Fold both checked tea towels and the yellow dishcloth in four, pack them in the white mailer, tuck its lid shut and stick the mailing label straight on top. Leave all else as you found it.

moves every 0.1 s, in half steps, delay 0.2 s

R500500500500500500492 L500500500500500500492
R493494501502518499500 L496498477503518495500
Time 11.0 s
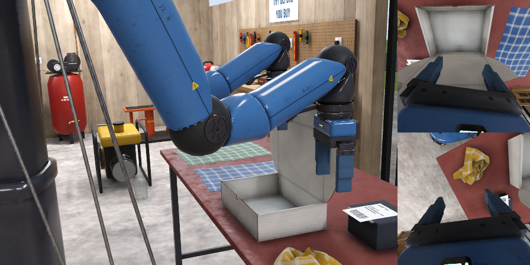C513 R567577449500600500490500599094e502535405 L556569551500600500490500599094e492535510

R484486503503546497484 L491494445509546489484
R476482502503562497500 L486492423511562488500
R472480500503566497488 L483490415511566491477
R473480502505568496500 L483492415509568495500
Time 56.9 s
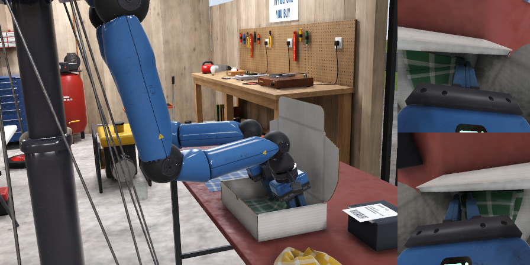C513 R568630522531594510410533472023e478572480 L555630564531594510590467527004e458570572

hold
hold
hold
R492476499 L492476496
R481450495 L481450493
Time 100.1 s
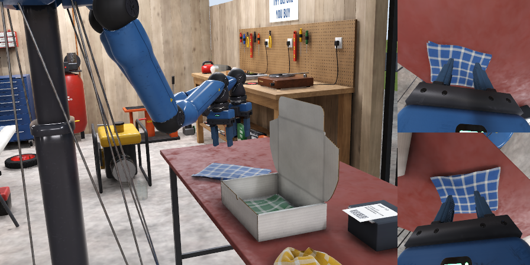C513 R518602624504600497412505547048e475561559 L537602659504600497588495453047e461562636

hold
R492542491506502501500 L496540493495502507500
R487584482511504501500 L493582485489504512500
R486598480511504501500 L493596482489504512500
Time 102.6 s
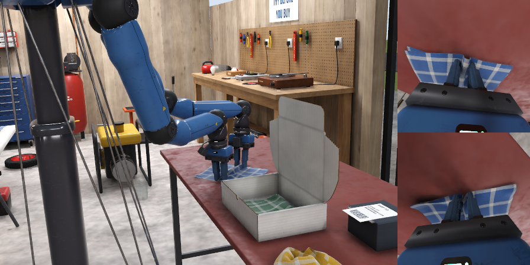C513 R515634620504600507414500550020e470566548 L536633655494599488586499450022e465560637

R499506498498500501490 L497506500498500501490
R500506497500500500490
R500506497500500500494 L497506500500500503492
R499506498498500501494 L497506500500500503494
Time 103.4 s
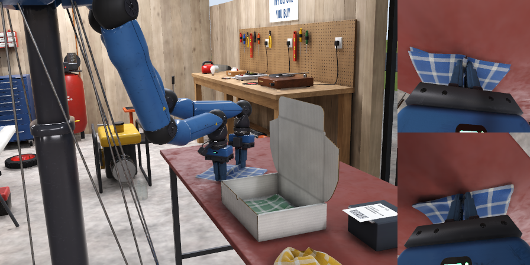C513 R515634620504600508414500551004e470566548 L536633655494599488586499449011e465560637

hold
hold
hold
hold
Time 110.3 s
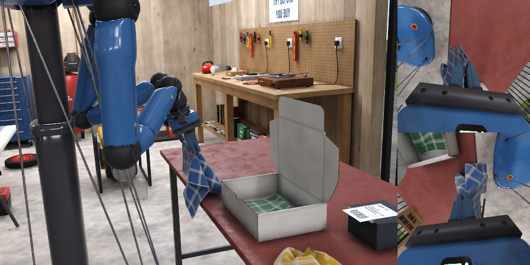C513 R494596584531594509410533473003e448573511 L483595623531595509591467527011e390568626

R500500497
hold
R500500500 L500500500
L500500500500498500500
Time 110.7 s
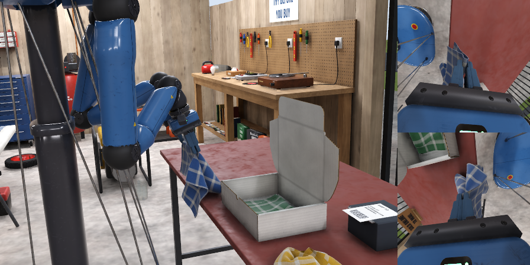C513 R494596584531594509410533473003e448573511 L483595622531595509591467527011e390568626

hold
hold
hold
hold
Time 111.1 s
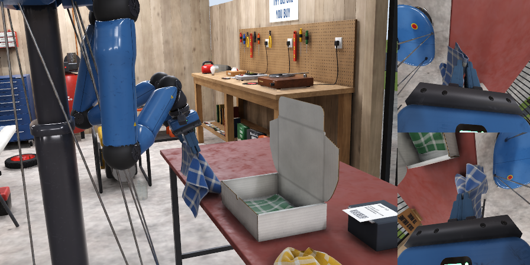C513 R494595584531594509410533473003e448573511 L483596622531595510590467528011e390568626

hold
B500499500
B500493500
B500485500
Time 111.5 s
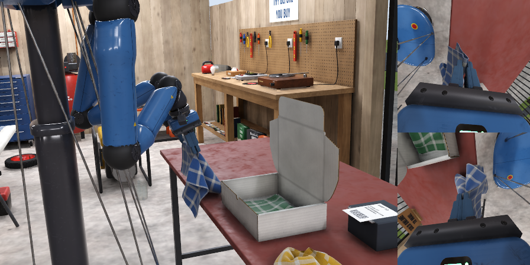C513 R494595584531594509410533473003e448573511 L483596622531595510590467528011e390568626

B501476500
B501468499
B501460499
B501455500
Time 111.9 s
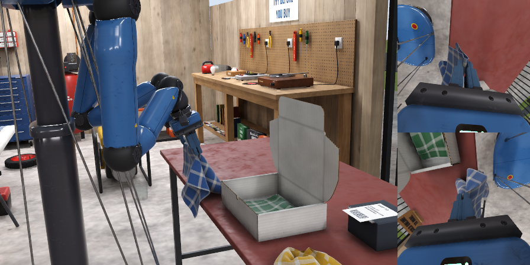C513 R497595575532594509410533473003e451573502 L486596613531594509590467528011e394568617

B501450500
B501447499
B501444499
B501444500
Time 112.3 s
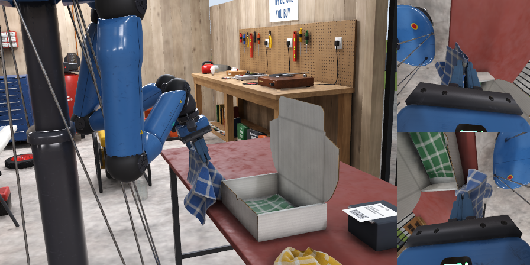C513 R503595557532594509409533473003e456573487 L492596595531595510590467527011e398568602

B501445500
B501447499
B501450499
B501455500
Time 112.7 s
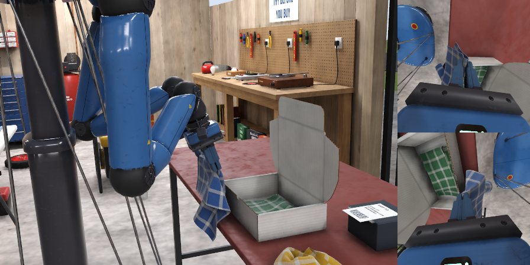C513 R512595530531594509409533473003e465573457 L501595568531595510591467527011e408568573

B501461500
B501468500
B500477500
B500485500
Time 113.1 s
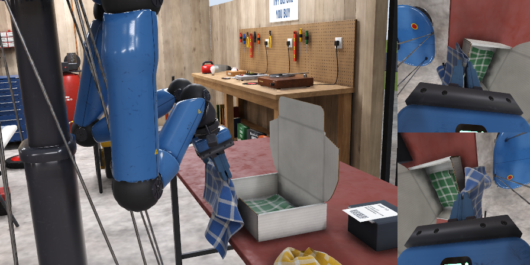C513 R517595513531594510409533473003e470573441 L506595551531595510591467527011e413568556

hold
hold
hold
hold
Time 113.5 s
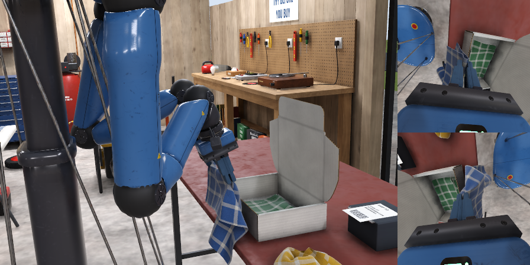C513 R518595509531594510409533473003e471573437 L507595547531595510591467527011e415568552

hold
hold
hold
hold
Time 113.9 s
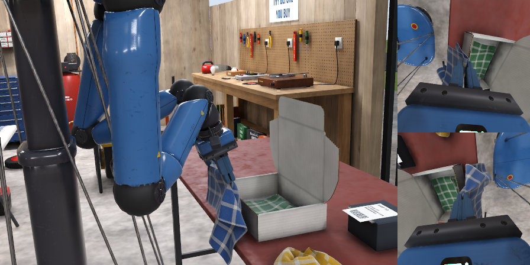C513 R518595509532594509409533473003e471573437 L507596548531595510591467527011e415568552

hold
hold
hold
hold
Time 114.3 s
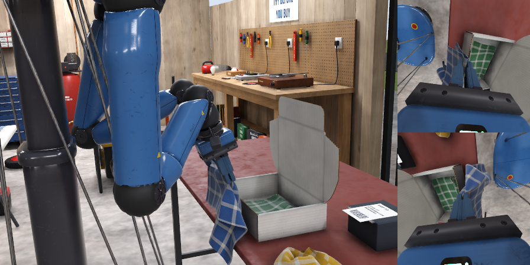C513 R518595510532594509409533473003e471573437 L507596548531595509591467527011e415568552

hold
B500502500
B500506500
B500512500
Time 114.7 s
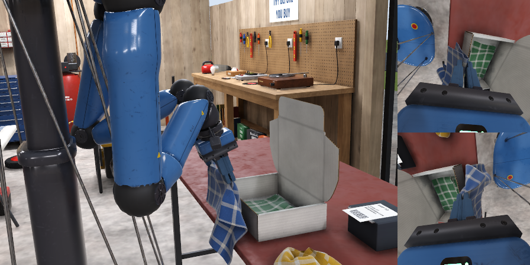C513 R518595510531594509409533473003e471573437 L507596548531595510591467527011e414568553

B500519500
B500526500
B500532500
B500537500
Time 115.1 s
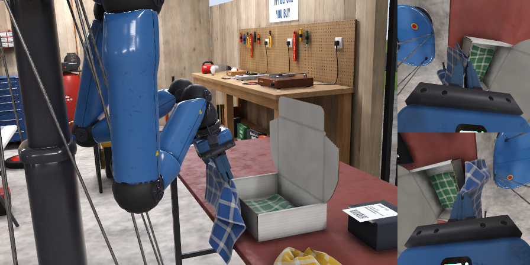C513 R517595515531594510409533473003e470573442 L505595554531595510591467527011e413568557

B500542500
B500545500
B500549500
B500552501
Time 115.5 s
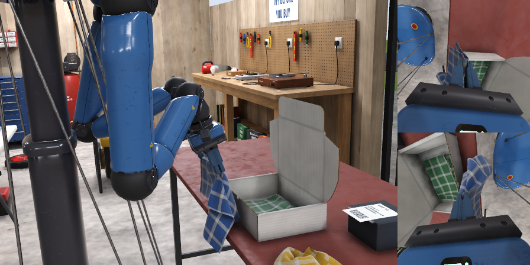C513 R512595532531594509409533473003e465573457 L500596571531595510591467527011e409568573

B500555501
B500556500
B500556500
B500555500
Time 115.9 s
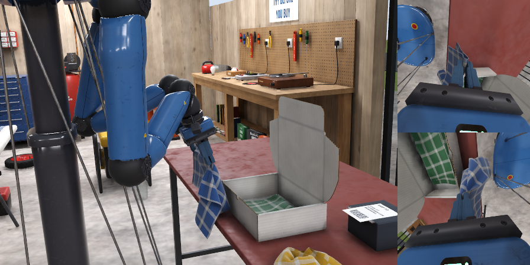C513 R504595558532594509409533473003e457573485 L493596596531595510591467527011e400568601

B500554500
B500552500
B500548500
B500545500
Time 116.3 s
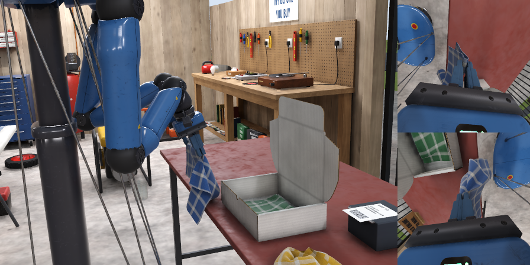C513 R498595578532594509409533473003e452573503 L486596617531595510591467527011e395568618

B500541500
B500536500
B500530500
B500524500
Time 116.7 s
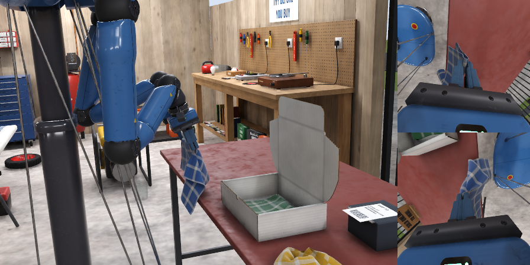C513 R492595599532594509409533473003e445573526 L480596637531595509590467527011e388568641

B500517500
B500510500
B500504500
hold
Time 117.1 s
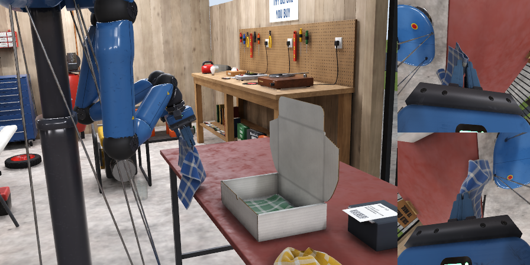C513 R489595606532594509409533473003e443573533 L478596645531595509590467527011e386568648

hold
hold
hold
hold
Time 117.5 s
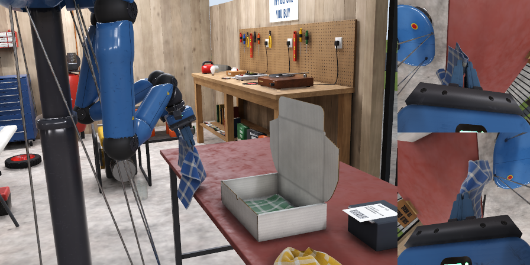C513 R490595606531594509409533473003e443573534 L478595645531595510591467527011e386568649

hold
hold
hold
R515484503509516498500 L537484500509516498500
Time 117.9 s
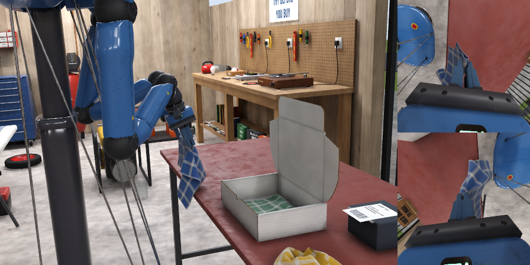C513 R489595607532594509409533473003e443573534 L478596645531595510590467527011e386568649

R529466507515530496500 L575468502516530497500
R536462509517536496500 L591462502517536496500
R539462509517536496500 L592462504517536496500
R538462508517536496500 L589460504517536496500
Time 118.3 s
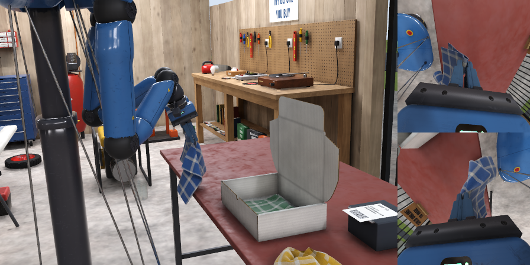C513 R494590608536593512407537494003e444573537 L491590645535593512593464507011e400572647

R534462506519536495500 L588460502519536495500
R534462506519534495500 L587460501519536495500
R535460507517534496500 L587460501516536494500
R536462506517536496500 L588462502516534494500
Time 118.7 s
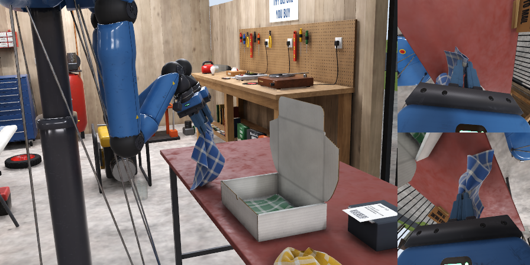C513 R503581609542590514411538524003e446573542 L511581646542590514589462476011e420573645

R534464506516534494500 L582466502516532494500
R521478503510520497500 L550478500510520497500
hold
L499496498502502499500
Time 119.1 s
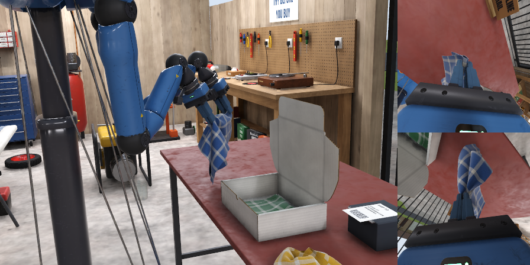C513 R509575610548587514420536547003e450573548 L527575646547587514580464453011e435571643

hold
hold
hold
hold
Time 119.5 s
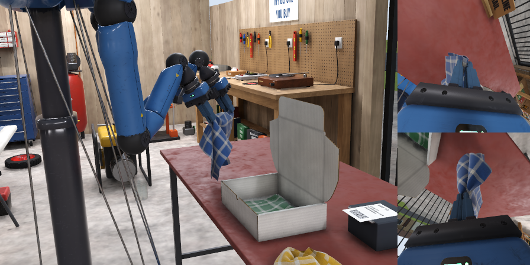C513 R509574610548587514420537547003e450573548 L527574646548587514580464452011e435571643

R501500502 L501502502
hold
hold
hold
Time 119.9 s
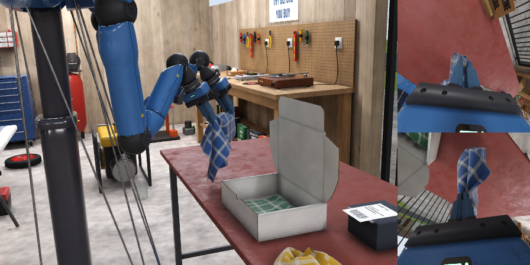C513 R509575611548587514420537547003e450573548 L527575646548587514580464452011e435571643

hold
L501500502
hold
hold
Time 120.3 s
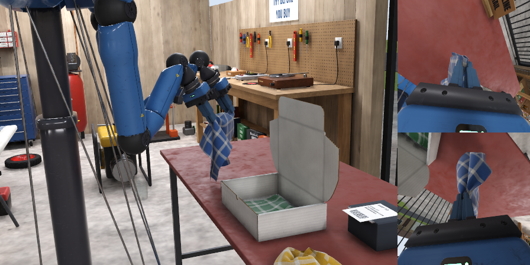C513 R509575611548587514420537547003e450573548 L527575646548587514580464452011e435571643

hold
hold
hold
hold
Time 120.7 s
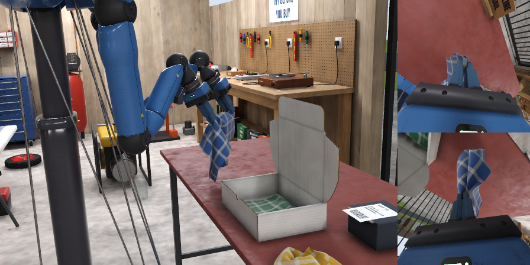C513 R509575611548587514420537547003e450573548 L527575647548587514580464452011e435571643

hold
hold
hold
hold
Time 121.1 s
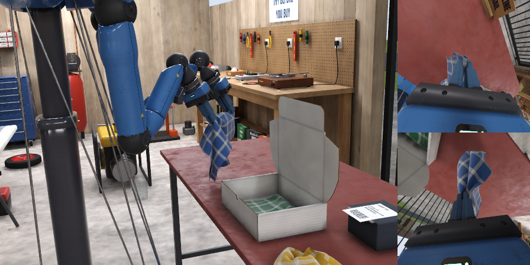C513 R509575611548587514420537547003e450573548 L528575647548587514580464452011e435571643

hold
hold
hold
hold
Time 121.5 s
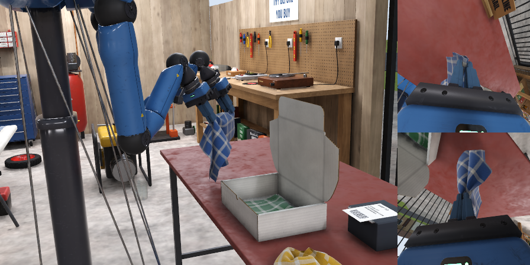C513 R509575611548587514420537547003e450573548 L527575647548587514580464452011e435571643

hold
hold
hold
hold
hold
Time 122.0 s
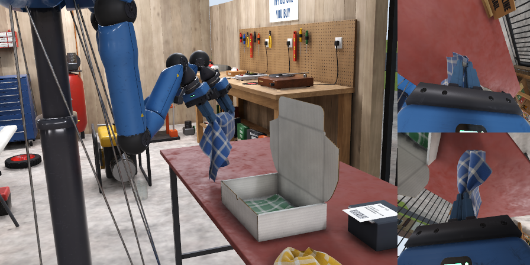C513 R509575611548587514420537547003e450573548 L527575647548587514580464452011e435571643

hold
R495534491495496509500 L488534495495494509500
R490570485490492519500 L477570491490490519500
R490580485490490522500 L474580491490490522500
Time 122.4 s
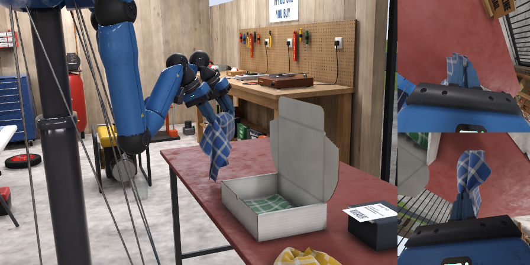C513 R509575610547587514419536547003e450573548 L527575646547587514580464453011e435571643

R491574489490490522500 L476576494490490522500
R495570497491490520500 L483570504491490520500
R501564510493492519500 L490562516491492518500
R506554523494494515500 L496554527492494515500
